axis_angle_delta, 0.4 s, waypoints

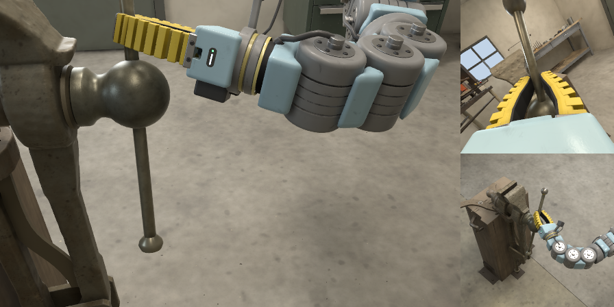R 364 -597 805, -72 -67 16, -68 65 -34, 12. Base. Camera 816 -730 977, -68 41 -60, 51 86 0

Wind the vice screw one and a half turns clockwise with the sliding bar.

position: -3.6 1.2 -3.7; rotation: -0.40 -0.92 0.00 44.5; gripper: 0.4
base: 0.0 0.0 0.0
